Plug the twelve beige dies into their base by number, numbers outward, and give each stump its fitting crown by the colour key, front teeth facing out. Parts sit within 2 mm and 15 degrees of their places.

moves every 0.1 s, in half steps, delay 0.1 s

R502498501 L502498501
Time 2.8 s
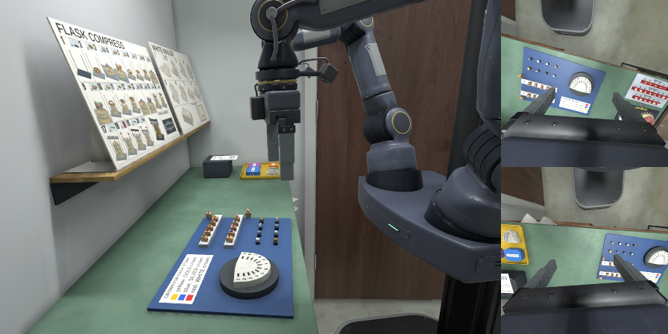C516 R521534459500600500510500401110e586461500 L512539370500600500510500401110e588464355

B500500495
B500500482
B501500463
B502501447
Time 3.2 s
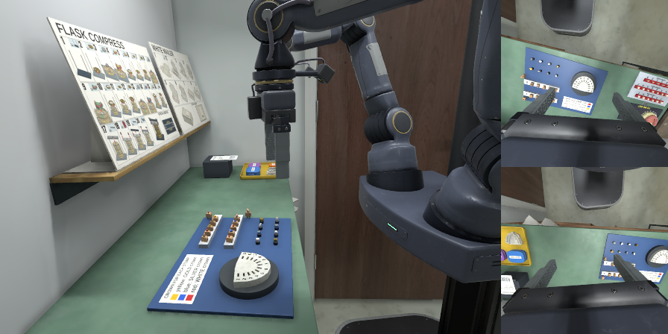C516 R522534463500600500507500400110e587461501 L510539374500600500507500400110e586464356

B502501438
B502501433
B502500435
B501500443
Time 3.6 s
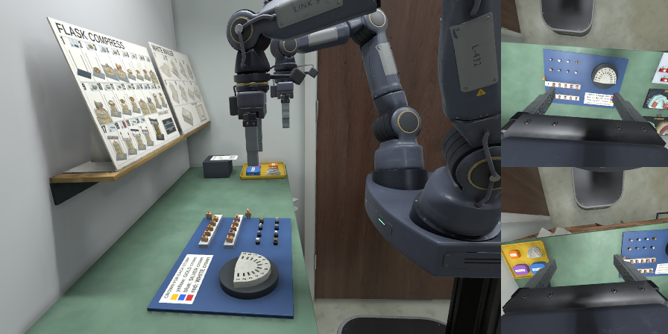C516 R528534481500600500488500401110e599461506 L501539396500600500489500401110e573464364

B501500456
B501500473
hold
hold
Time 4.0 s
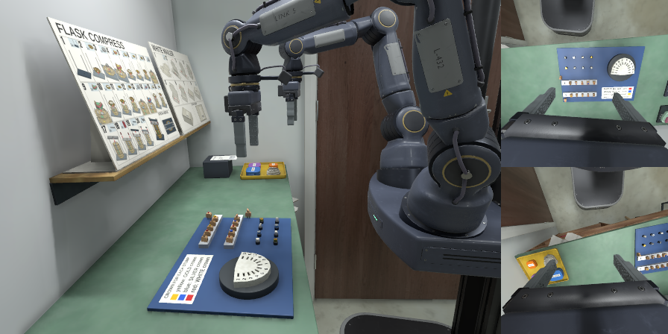C516 R535534492500600500477500403110e609461509 L498539410500600500478500403110e565464372

hold
hold
hold
R504498508 L502500506500490496460
R509498520 L503504514500478492460
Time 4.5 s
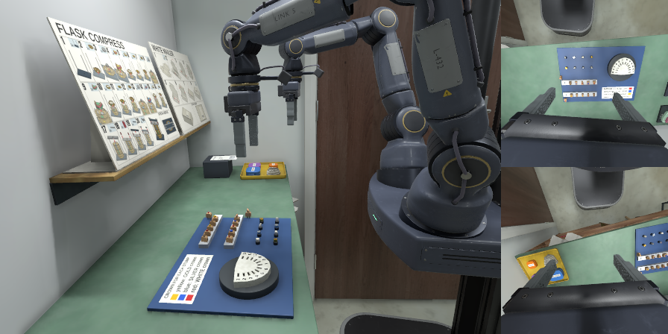C516 R534534492500600500478500403110e609461509 L498539410500600500478500402110e565464372

R514500537 L502516528499460486460
R517500547 L500528540499442482500
R514498539 L501542548501428476500
R511498525 L499554552507422474460
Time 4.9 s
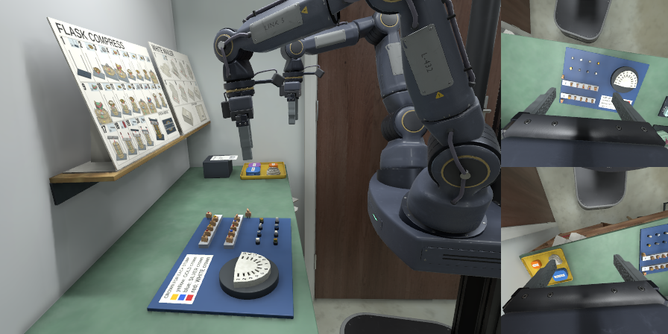C516 R536534499500600500478500403110e613461510 L498542415509600501506500400101e559466377

L499566550511420475460
L497578552515416475460
L497586552519416479460
L495590550521418481460
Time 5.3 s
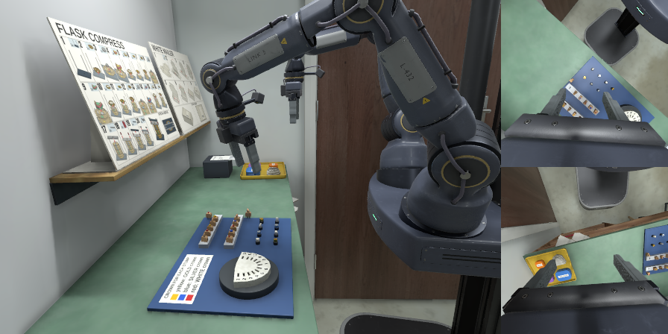C516 R538534502500600500478500403110e614461510 L497556426523596517560500420070e549472383

L496588544521426487464
L496586538520436491500
L497572526516454495500
L499558514510470497500
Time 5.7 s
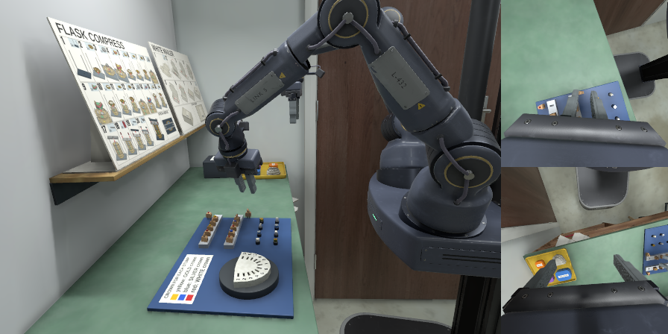C516 R538534502500600500478500403110e614461510 L496574436518589542592500461022e543477383

L500538506504486500500
L502524502
L502512500
hold
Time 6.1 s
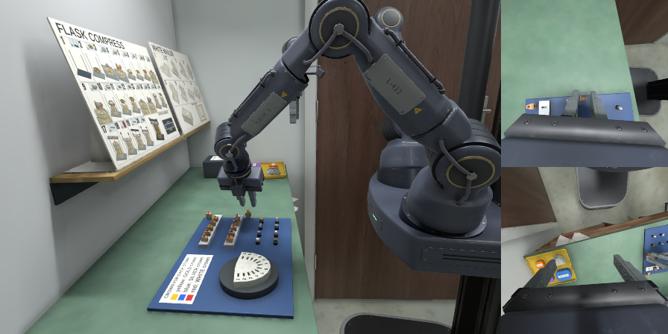C516 R538534502500600500478500403110e614461510 L496584438513587548597499475022e540481383

hold
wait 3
R504498500 L502496500
hold
hold
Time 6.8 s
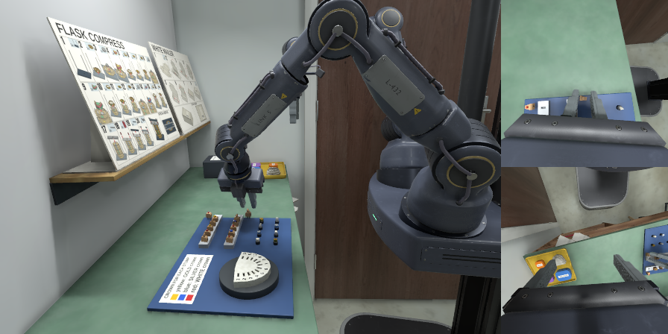C516 R538534502500600500478500403110e614461510 L496584438513587548597500475022e540481383

hold
L502512498
L502524498502498500500
L500524498
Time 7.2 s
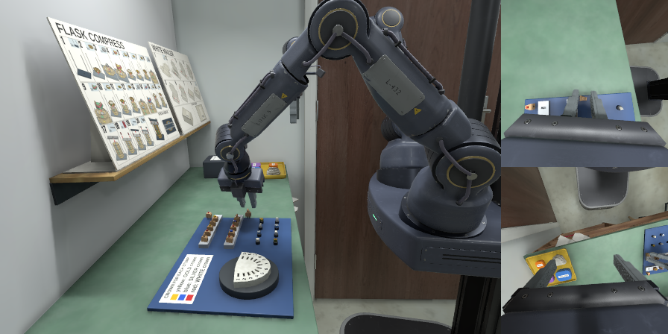C516 R538534502500600500478500403110e615460510 L496585438513587548597500474022e539481383

L500516498500500500479
L502508500
L502502500500500502500
hold
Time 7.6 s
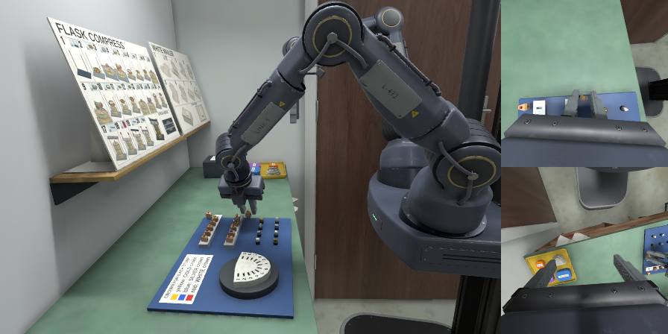C516 R538534502500600500478500403110e614460510 L496589438513587548597499475022e537483383

hold
hold
L502496500
L502486500
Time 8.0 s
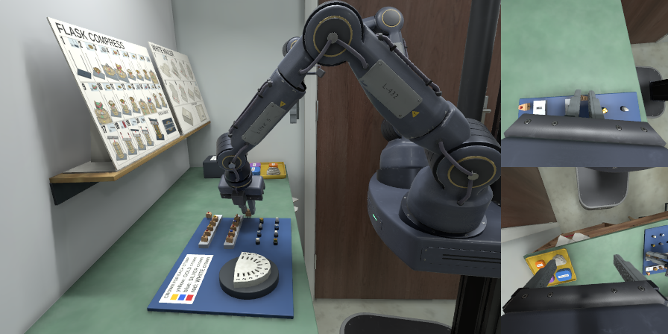C516 R538534502500600500478500403110e615460510 L495589438512587549597500475014e537483382

L502474500
L502458500
L502448498500502500500
L503450486500510500500
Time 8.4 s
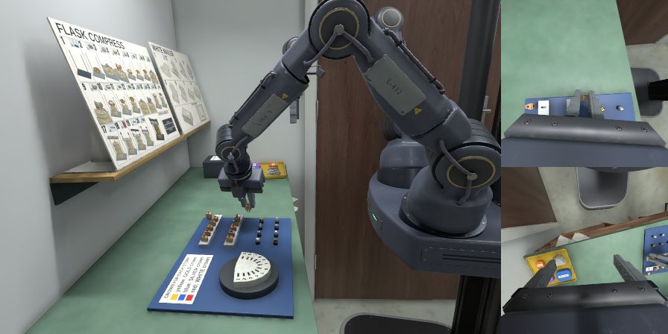C516 R538534502500600500478500403110e615461510 L496583438512587549597500475014e540481382

L506462472500524500500
L507472452500546500500
L510478431500566498500
L513482415500580498500
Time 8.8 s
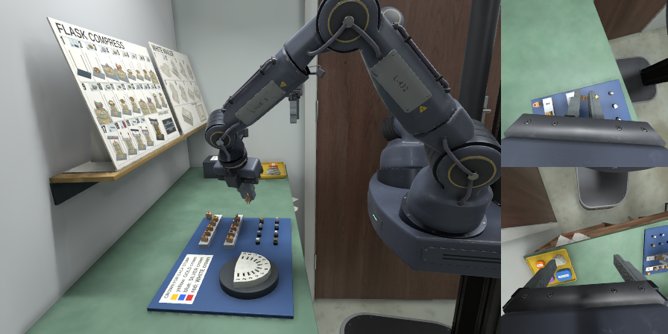C516 R538534502500600500478500403110e614461510 L497575431523587544588501453014e542479379

L515486403500590500500
L512490401500592500500
L512492399500592500500
L512494399498594500500
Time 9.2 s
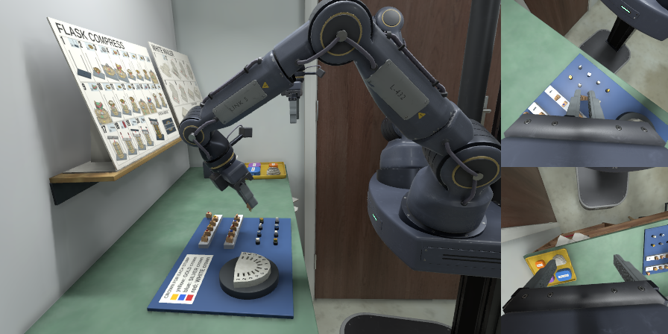C516 R538534502500600500478500403110e615460510 L499573411545587522542501409014e538483376

L510496399498594500500
L508498399498594500500
L508498399500590500500
L507502407500584500500
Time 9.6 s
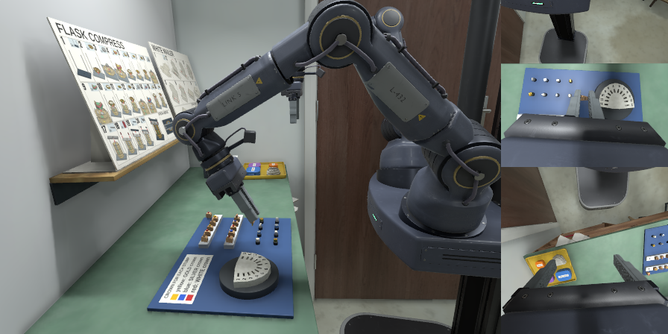C516 R538534502500600500478500403110e615460510 L501572389549587488476500403014e537484374

L506506424500572500500
L503514448498552500500
L502522468500534502500
L501530484500516502500
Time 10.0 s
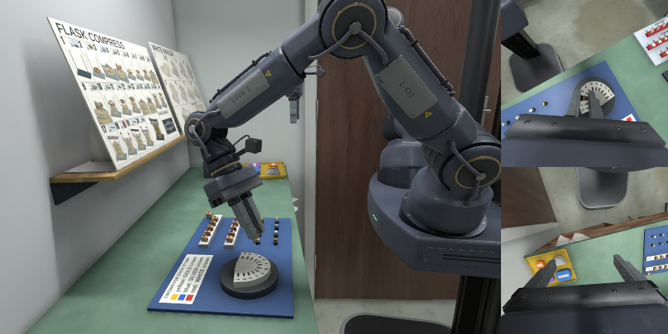C516 R538534502500600500478500403110e614460510 L501574375539586468435500424014e541481371

L502532494
L502530500
L502520502
L502512502
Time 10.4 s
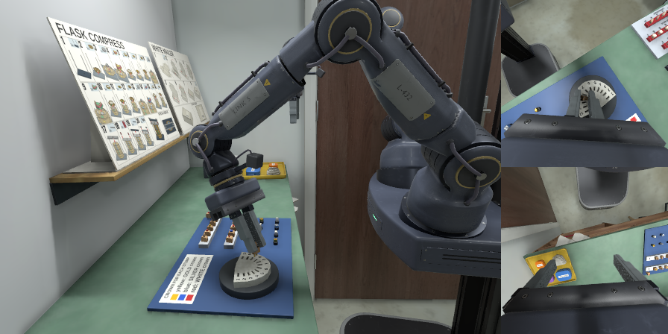C516 R538534502500600500478500403110e614461510 L501581374537587466432500426014e539483371

L502502500
hold
hold
L500500500
L500502500
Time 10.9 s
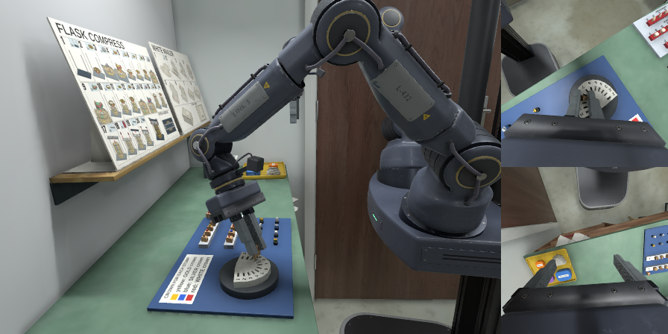C516 R538534502500600500478500403110e614460510 L501582374537587466432500426014e538484371

L500504500
L500504498
L500504498
L502504500
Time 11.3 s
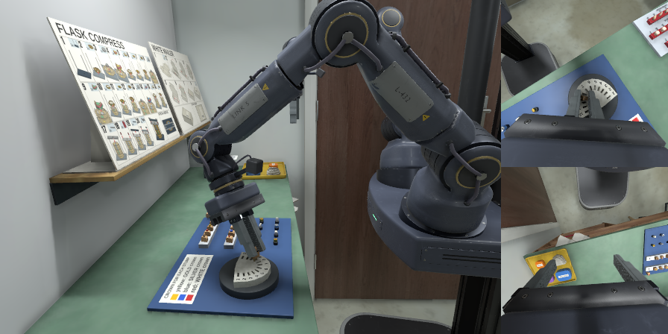C516 R538534502500600500478500403110e614461510 L501583374537587466432500426014e538484371

hold
L504506500
L504508500
L502512500
L502516500
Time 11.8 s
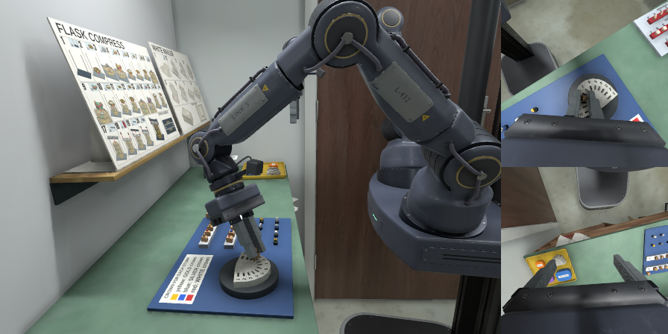C516 R538534502500600500478500403110e614460510 L501583374537587466432500426014e538484371

L502522500
hold
hold
L502506500502500500510
L502500500502500500506
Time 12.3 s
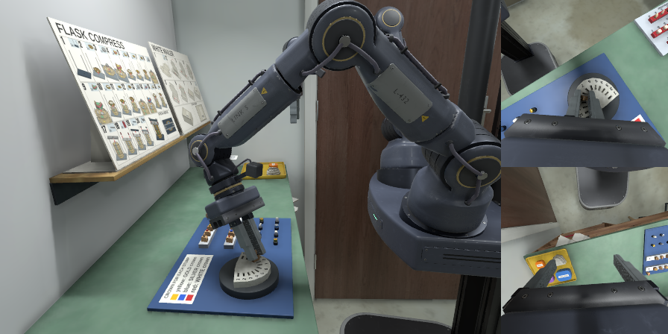C516 R538534502500600500478500403110e614460510 L501584374537586466432500426014e537486371

L502498500
hold
L504496500
hold
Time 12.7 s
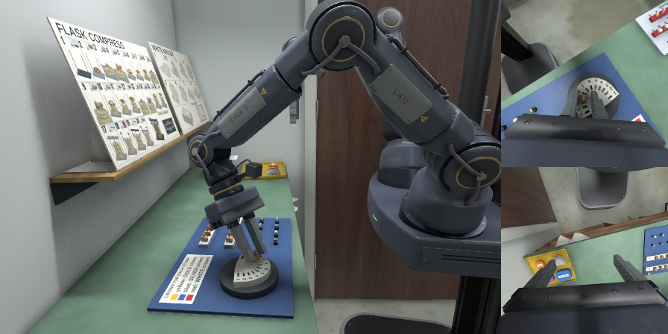C516 R538534502500600500478500403110e614461510 L501584374537587466432500426020e537485371

hold
hold
L502492500
L502484500
L502474500
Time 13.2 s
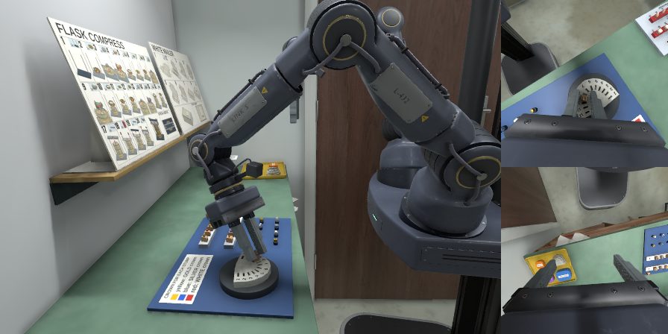C516 R538534502500600500478500403110e615461510 L501584374537587467432500426020e537485371

L500466502500502500500
L489468511500512500500
L475472521500522500500
L454482539500540500500
